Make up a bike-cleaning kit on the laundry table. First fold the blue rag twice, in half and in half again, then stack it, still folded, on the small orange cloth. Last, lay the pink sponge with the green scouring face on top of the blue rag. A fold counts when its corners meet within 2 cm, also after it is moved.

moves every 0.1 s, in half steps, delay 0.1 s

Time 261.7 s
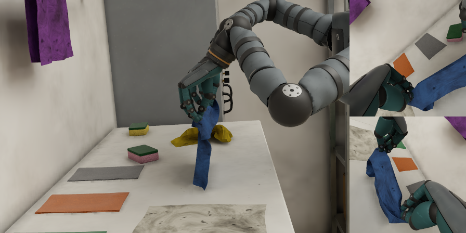C511 R516552569500600500413500451000t515537624i521551626m502550625r488547622l472549609e579492632 L507552523500600500599500483000t516456622i522447626m505457622r488453622l472451609e550538466

R452454505 L452454502
R453458503 L453458503
R455462502 L453462503
R453466503 L452466502
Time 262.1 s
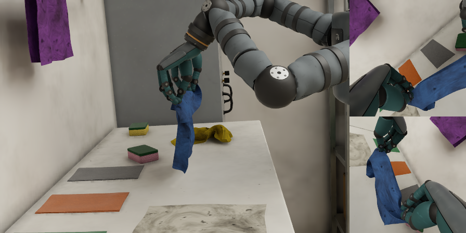C511 R505542570500600500413500451000t515537624i521551626m502550625r488547622l472549609e574491627 L496542524500600500599500483000t516456622i522447626m505457622r488453622l472451609e546531472

R453470503 L455468502
R453472503e471500463 L455472502
R456478503e473502463 L458478502
R475488503 L475486503
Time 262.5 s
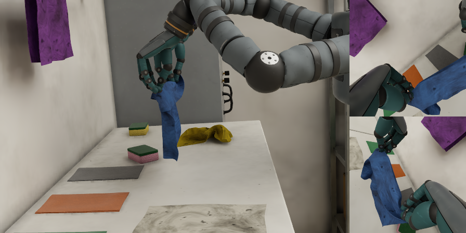C511 R494535571500600500413500451000t515537624i521551626m502550625r488547622l472549609e569491620 L485535525500600500599500483000t516456622i522447626m505457622r488453622l472451609e543524477

hold
hold
R506498499
hold
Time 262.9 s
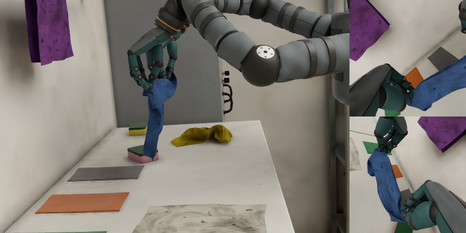C511 R491534571500600500413500451000t515537624i521551626m502550625r488547622l472549609e568491620 L483534525500600499599500483000t516456622i522447626m505457622r488453622l472451609e543523478

hold
hold
hold
hold
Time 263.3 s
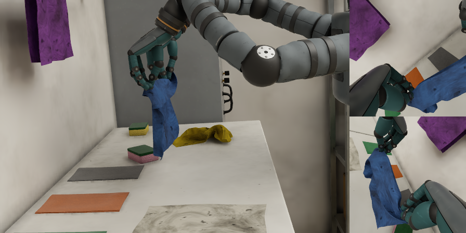C511 R491534571500600500413500451000t515537624i521551626m502550625r488547622l472549609e568491620 L483534525499600500599500483000t516456622i522447626m505457622r488453622l472451609e543523478

hold
hold
hold
hold
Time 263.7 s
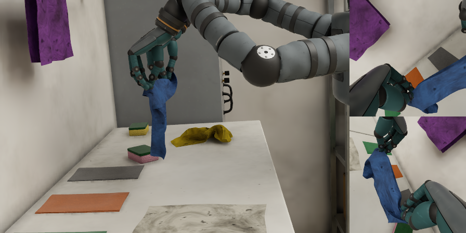C511 R491534571500600500413500451000t515537624i521551626m502550625r488547622l472549609e568491620 L483534525499600500599500483000t516456622i522447626m505457622r488453622l472451609e543524478

hold
hold
hold
hold
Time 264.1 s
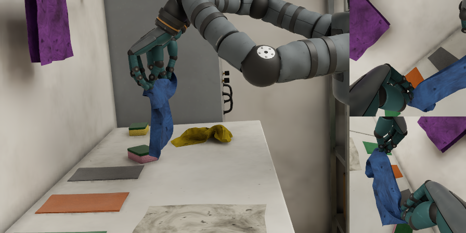C511 R491534571500600500413500451000t515537624i521551626m502550625r488547622l472549609e568491620 L483534525499600500599500483000t516456622i522447626m505457622r488453622l472451609e543524478

hold
hold
hold
hold
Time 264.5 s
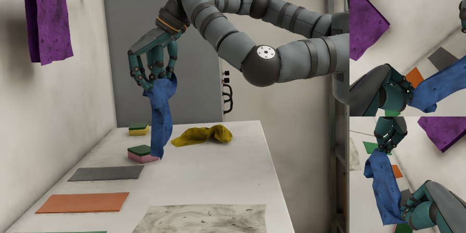C511 R491534571500600500413500451000t515537624i521551626m502550625r488547622l472549609e568491620 L483534525499600500599500483000t516456622i522447626m505457622r488453622l472451609e543523478

hold
hold
hold
hold
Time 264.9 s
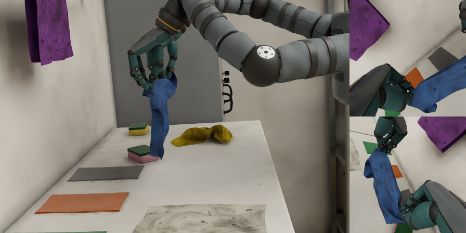C511 R491534571500600500413500451000t515537624i521551626m502550625r488547622l472549609e568491620 L483534525499600500599500483000t516456622i522447626m505457622r488453622l472451609e543523478

hold
hold
hold
hold
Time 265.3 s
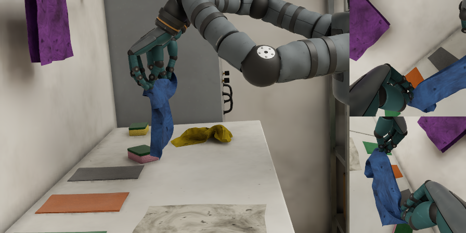C511 R491534571500600500413500451000t515537624i521551626m502550625r488547622l472549609e568491620 L483534525499600500599500483000t516456622i522447626m505457622r488453622l472451609e543523478

hold
hold
hold
hold
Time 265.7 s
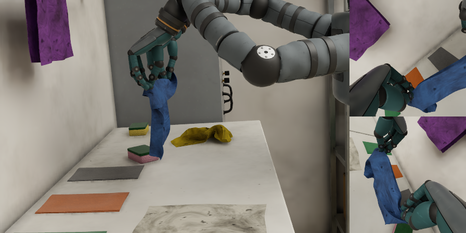C511 R491534571500600500413500451000t515537624i521551626m502550625r488547622l472549609e568491620 L483534525499600500599500483000t516456622i522447626m505457622r488453622l472451609e543523478

hold
hold
hold
hold
